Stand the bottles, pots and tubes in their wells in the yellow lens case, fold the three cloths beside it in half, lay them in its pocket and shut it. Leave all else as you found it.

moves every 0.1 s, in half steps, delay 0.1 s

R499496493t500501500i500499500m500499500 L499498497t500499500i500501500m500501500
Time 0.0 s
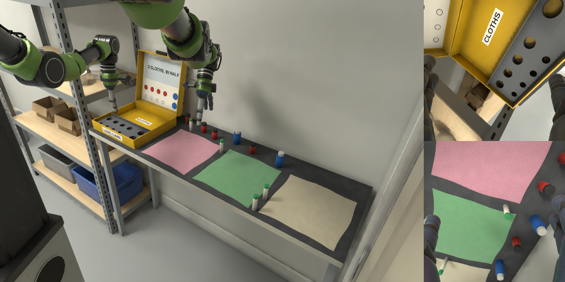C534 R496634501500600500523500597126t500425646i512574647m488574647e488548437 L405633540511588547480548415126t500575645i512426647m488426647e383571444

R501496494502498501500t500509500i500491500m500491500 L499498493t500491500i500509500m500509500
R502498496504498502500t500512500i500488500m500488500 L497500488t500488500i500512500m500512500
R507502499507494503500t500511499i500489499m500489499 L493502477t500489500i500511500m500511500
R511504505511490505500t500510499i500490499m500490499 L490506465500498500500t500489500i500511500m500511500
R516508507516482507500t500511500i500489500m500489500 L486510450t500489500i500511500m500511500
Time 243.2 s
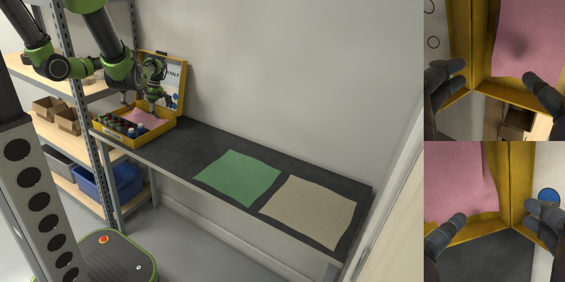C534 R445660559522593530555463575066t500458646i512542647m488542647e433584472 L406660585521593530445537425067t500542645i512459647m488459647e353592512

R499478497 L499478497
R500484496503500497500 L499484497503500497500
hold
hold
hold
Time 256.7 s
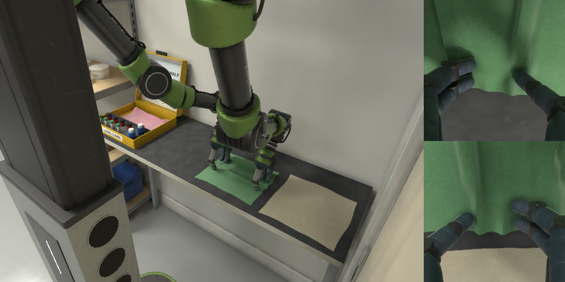C534 R550677451501600501558499581051t500464645i512532647m488533647e521588395 L512677479500600500441500419052t500536646i512468646m488467646e457580454

Rt500489500i500515499m500513499 Lt500512499i500486499m500488500
Rt500491500i500503500m500502500 Li500491500m500491500
Rt500498501i500498501 Lt500500501i500497500m500496500
Rt500508500i500492501m500492501 Lt500492501i500506501m500504501
Rt500516499i500488500m500489500 Lt500485499i500512500m500509500
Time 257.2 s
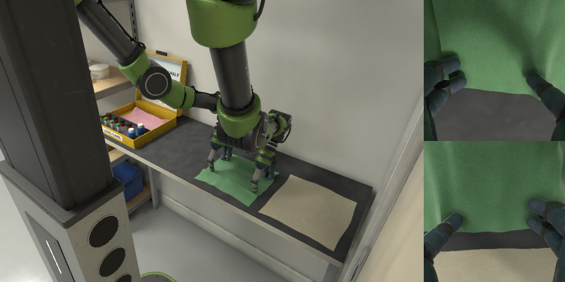C534 R551677451500600501558499581073t500455645i512545646m488545646e521587395 L512677479500600501441501419073t500546645i512454646m488460646e457580454

R499504497500500500500t500520497i500486499m500486499 Lt500480497i500516499m500514499
Rt500515498i500488499 Lt500501500i500501500m500498500
Ri500490499m500491499 Li500496501m500494501
Rt500502501i500492500m500495500 Li500493501m500492501
Rt500500501 Li500493501m500492501
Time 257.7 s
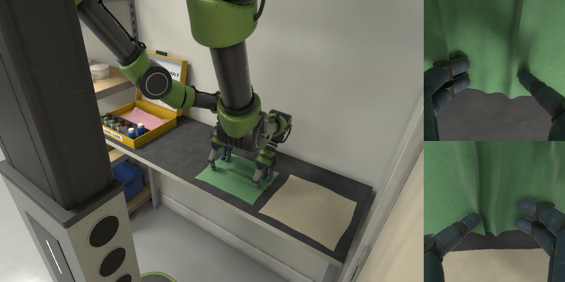C534 R551677451500600501558499581040t500475643i512535646m488530645e521588395 L512677480500600501441501419059t500539645i512463646m488464646e457580454

Rt500499501m500499501 Lt500503500i500493501m500492501
Li500493501m500492501
Rt500498501i500496500 Li500493501m500492501
Li500493501m500492501
R497502497t500498501i500498500 Lt500500501i500493501m500492501
Rt500494501i500501500m500503500 L499498502i500492501m500491501
R497500497t500487502i500507501m500508501 L499494502t500499500
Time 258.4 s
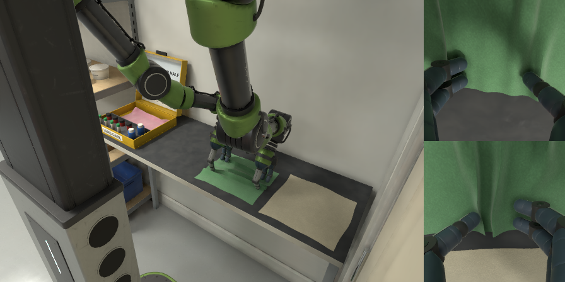C534 R551677451500600501558499581038t500475644i512530646m488529646e521587395 L512677479500600501441501419065t500543646i512460647m488460647e457581454

Rt500483501i500511500m500512500 L499494502
Rt500484500i500511500m500511500
R497502497t500486500m500509500 Li500503499m500502499
Rt500489500m500507500 Li500505499m500505499
Lm500505499
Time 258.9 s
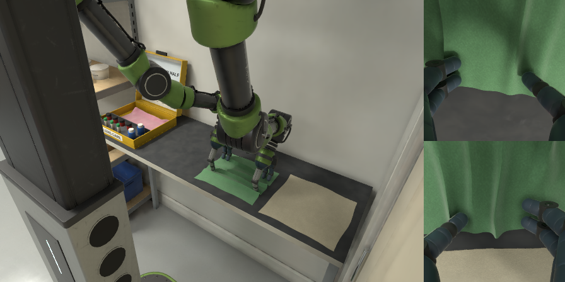C534 R551677451500600501558499581065t500458645i512540646m488540646e521588395 L512677480500600500441500419071t500542645i512454647m488453647e457581454

Rm500505500 Lm500504500
Rt500499500i500499500m500501500
Rt500506500i500496500m500496500 Li500501500
Rt500512500i500493500m500492500
R498496499t500514499i500491500m500490500 L498496499
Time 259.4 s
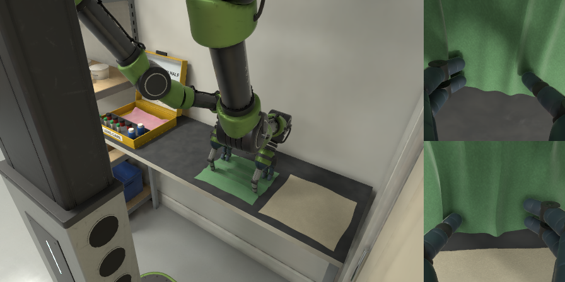C534 R551677451500600501559499581072t500453645i512541646m488543646e521588395 L512676480500600500441500419066t500542645i512458646m488459647e457581454

R498490499 L498494499
R498488499i500494500m500493500 L498494499
Rt500497501i500503500m500502500
Rt500491501i500510500m500509500
Rt500491501
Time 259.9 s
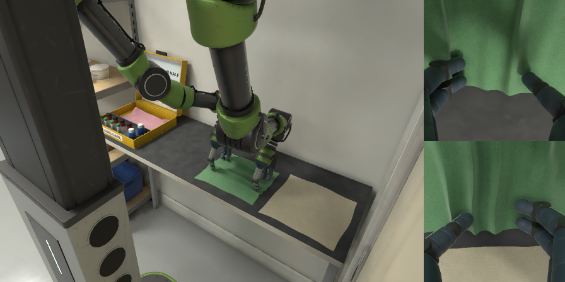C534 R551676451500600501558499581050t500466645i512532646m488533646e521588395 L512676480500600500441500419066t500542645i512459646m488459647e456581454

Ri500506500
hold
R498498499t500505500i500495500m500495500 Lt500496500i500504500m500504500
R497494497t500512500i500488500m500488500 L497492497t500488500i500512500m500512500
R495490496t500512500i500488500m500488500 L497486497t500488500i500512500m500512500
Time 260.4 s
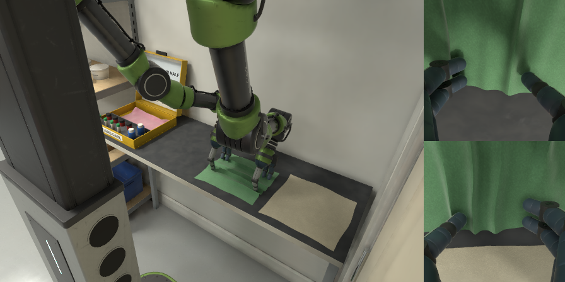C534 R551676451500600501558499581062t500460646i512539646m488539646e521588394 L512676480500600500441500419061t500539645i512461647m488461647e456581454

Rt500502500i500499500m500499500 L496486494t500497500i500503500m500502500
R494494495t500507498i500494499m500495499 Lt500495499i500504499m500504499
Rt500502500i500499500m500499500 L496496494t500496500i500503500m500504500
Rt500508499i500494500m500494500 Lt500496500i500503500m500503500
Rt500501501i500498501m500498501 L497498497t500491498i500508499m500508499
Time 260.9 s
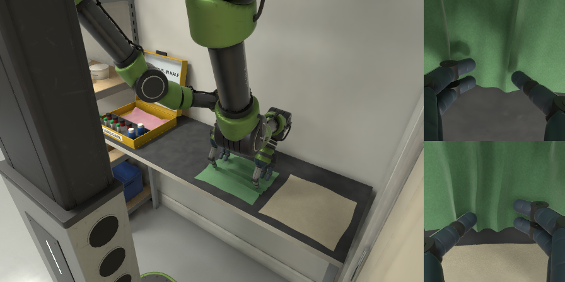C534 R550674450500600501559499581042t500471645i512530646m488530646e520589393 L512674479500600500441500419040t500528645i512471646m488472646e455582452

Rt500504500i500496500m500497500 Lt500499500i500501500m500501500
Rt500498500i500499500m500499500 Lt500494499i500505499m500505499
Rt500498500 Lt500504502i500499501m500499501
Ri500501500 Lt500504501
Lt500504501
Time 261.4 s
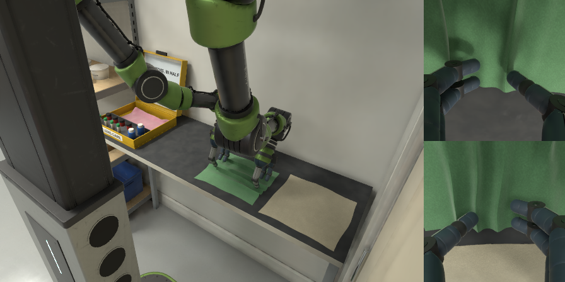C534 R550674450500600501558499581038t500472645i512527647m488527646e520589393 L512674479500600500441500419033t500525645i512475646m488475646e454582452

R499498497502500496500t500508500i500495500m500492500 L498500499503500499500t500495500i500505500m500505500
R498498495507500494500t500510500i500495500m500490500 L498502499506500496500t500495500
R496498494507500494500t500504500i500495500m500496500 L498502499507500494500t500495500i500505500m500505500
R495498496506500496500t500504500i500495500m500496500 L496500498507500494500t500497499m500502499
R497498497i500495500 L496500498t500493498i500505499m500506499
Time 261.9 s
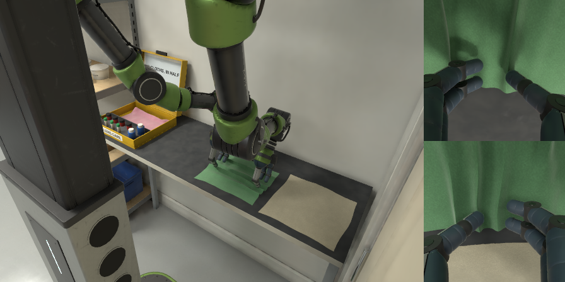C534 R550674450502600503558496581025t500479645i512522647m488520646e519590391 L512674479502600503441503419026t500522646i512479647m488479647e453583451

R498500499t500504499i500498499 L498500499501500498500t500499500i500501500m500501500
R500502500t500501500i500498500 L500504500
R500504500497500501500t500504499i500497499m500497499 L500506500497500501500
R500506500497500503500t500499500i500499500m500500501 L498506499497500503500
R498506499497500503500t500499501m500500501 L498506499496500505500
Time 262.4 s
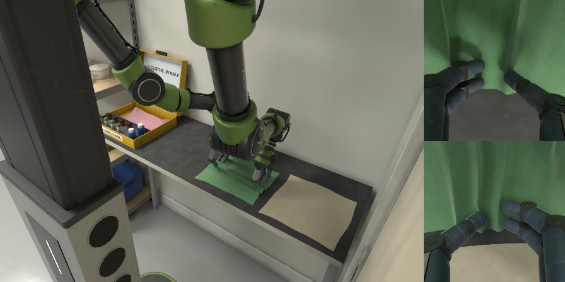C534 R550675450503600504558496581016t500484645i512517646m488517646e518590390 L512675479502600503441504419022t500520645i512481647m488481646e452584451

R498508499497500503500t500497501m500501500 L498506499
R497510497497500503500i500500501 L498508499497500503500
R498508499497500503500 L498506499
R498506499 L498506499497500501500
R500504500
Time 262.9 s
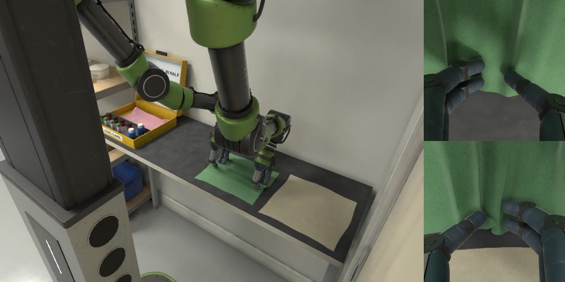C534 R550677450500600501558499581019t500481645i512517647m488517646e520589393 L512677479500600501441501419022t500520645i512481647m488481646e456582453

L498504499t500501500
R498504499
Rt500501500
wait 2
Rt500504500i500495499m500496500 Lt500496500i500505500m500504500
Ri500495500
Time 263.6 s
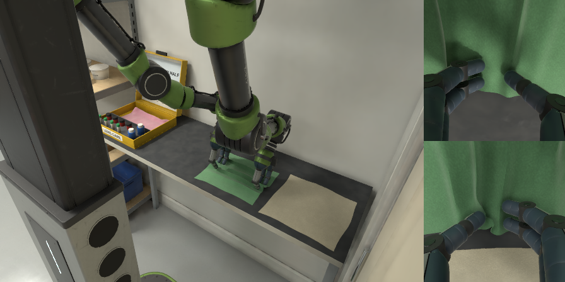C534 R550677450500600501558499581019t500481645i512517647m488518646e521588394 L512677479500600500441500419022t500520645i512481646m488481646e457581454

Rt500499500i500495500m500496500 Lm500504500
Rt500499500i500495500m500496500 Lt500501500i500501500m500505500
Ri500494500m500496500 Lm500504500
Rm500496500 Lt500502500m500505500
Ri500494500m500496500 Lm500505500
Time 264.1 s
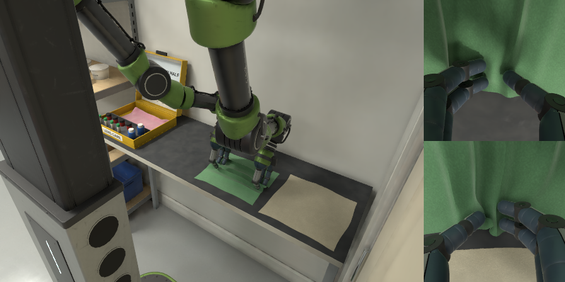C534 R550677450500600501558499581014t500480645i512512647m488512646e521588394 L512677479500600500442500419018t500519645i512482647m488486647e457581454

Ri500500499m500496500 Lm500505500
Rm500496500 Lt500497499i500503499m500503499
Rm500495500 Lt500490497i500508498m500507497
Rt500499500m500495500 Lt500485494i500512496m500512495
Rm500495500 Lt500487495i500511496m500512495
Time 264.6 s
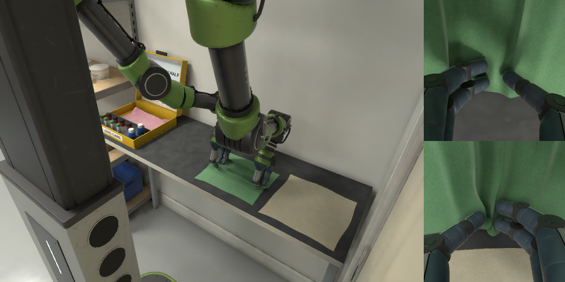C534 R550677450500600501559499581010t500481645i512511646m488507647e521588394 L512677479500600501441501419012t500516644i512486646m488489646e457581454

Rt500501500m500499499 Lt500491497i500508497m500509497
Rt500507498i500496499m500496498
Rt500513496i500491497m500492496 Li500506498
Rt500515494i500489495m500489495 Lt500492497m500508497
Ri500491496 Li500506498
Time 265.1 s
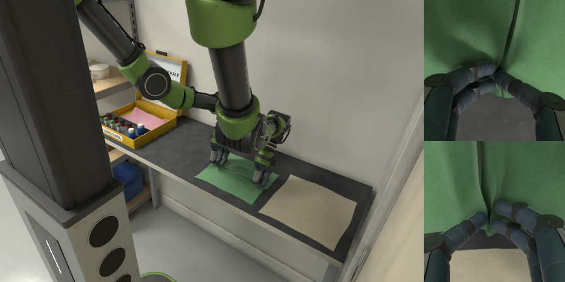C534 R550677450500600501558500581002t500486644i512508645m488502645e521588394 L512678479500600500441500419000t500509642i512493644m488496644e457581454

Rt500510496m500491496
Li500506498m500508497
hold
Ri500494498 Lt500491497i500506498
Rm500491496
Lt500491496i500507497m500509496
Lt500491496
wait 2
R499498497 L498498499
R499496497 L496496498501500498500
R499494497501500498500 L496492498
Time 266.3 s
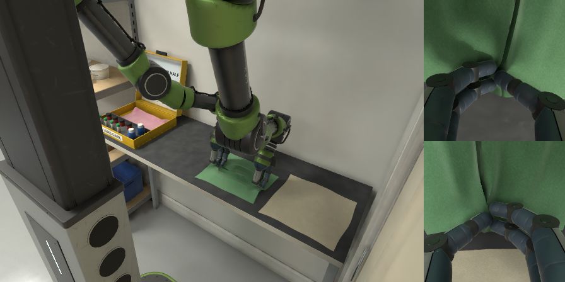C534 R550677450500600501559499581000t500489643i512503644m488501645e521588394 L512677479500600500441500419000t500508643i512493644m488496645e457581454

R498490499m500490496 L496490498503500497500
R498488499503500497500 L496490498
R498488499i500494498 L496490498t500491496
Rt500510496 L498490499
R498494499
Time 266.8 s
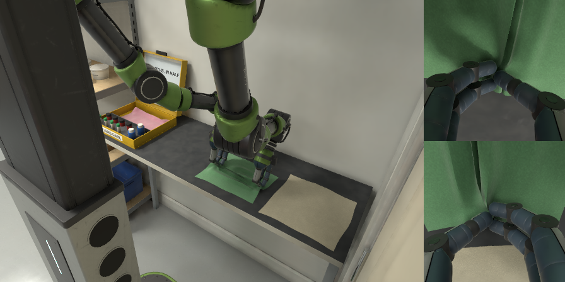C534 R550676450501600502559498581000t500489643i512502644m488500645e519589392 L512676479501600502441502419000t500508643i512494644m488496645e454583452

hold
Ri500494497m500490495
hold
hold
R499496497 L498498499501500498500
R499496497501500498500 L498496499503500499500
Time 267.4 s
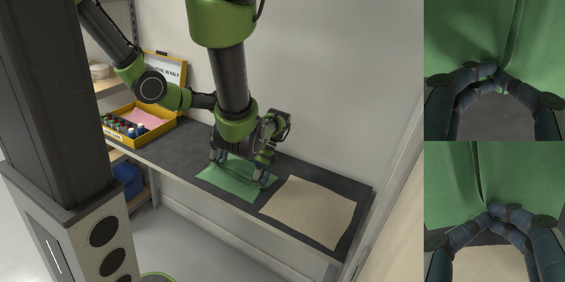C534 R550675450501600502559497581000t500489643i512502644m488500645e519589392 L512675479501600502441502419000t500508643i512494644m488496645e454583452

R499494497503500497500 L499494497503500497500
R498494499504500495500 L497492497506500496500
R498490499507500494500 L497490497507500494500
R500486500510500493500 L497486497510500493500
R498482499512500492500 L497482497513500491500
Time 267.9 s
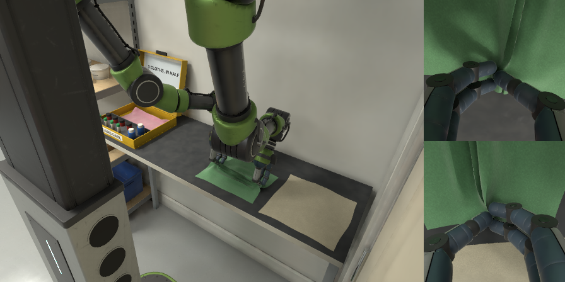C534 R550674450504600505558494581000t500489643i512502644m488500645e518590390 L512674479504600505442506419000t500508643i512494644m488496645e451585450

R498478499513500491500 L497478497514500489500
R498474499516500490500 L495474496517500488500
R498470499517500488500 L495470496517500488500
R498466499517500486500 L495468496517500488500
R496464498517500486500 L497464497517500488500
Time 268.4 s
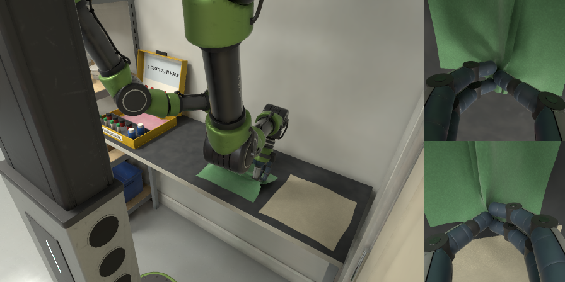C534 R550669450510598515558482580000t500489643i512502644m488500645e514592383 L512669478511598515442519420000t500508643i512494644m488496645e443589444

R496462498517500486500 L495462496517500488500t500491496
R497460497517500488500 L495460496517500486500
R499456497517500488500 L495458496517500488500
R499454497517500488500 L495454496517500488500
R498452499517500488500 L497452497516500490500
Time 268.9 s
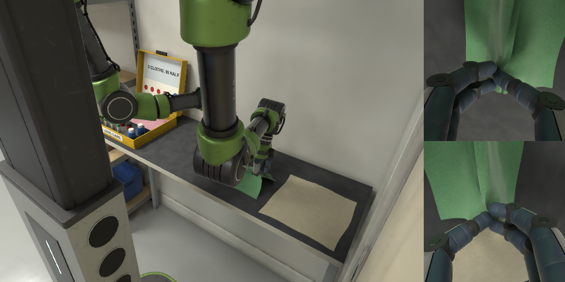C534 R550661450519595526555467577000t500489643i512502644m488500645e509594374 L511662478519594527445533423000t500508643i512494644m488496645e434592438

R498450499516500490500 L497452497516500490500
R497450497513500491500 L497450497513500491500
R499446497513500491500 L497448497513500491500
R497446497513500491500 L497446497513500491500
R496446498513500491500 L495448496513500491500
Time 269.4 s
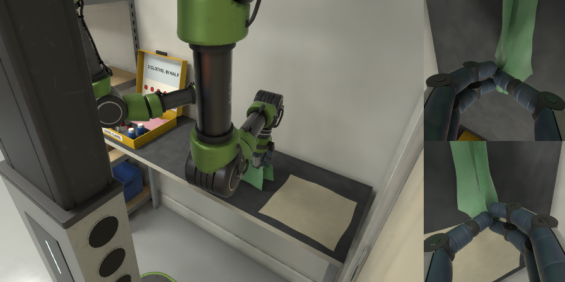C534 R550651450526590536553456573000t500489643i512502644m488500645e505595367 L511651478526590536447544427000t500508643i512494644m488496645e428594434

R495450496510500492500 L495450496510500492500
R495452496510500492500 L495454496510500492500
R495460496510500493500 L495460496510500493500
R495466496507500494500 L495468496
R497476497506500496500 L495476496506500496500
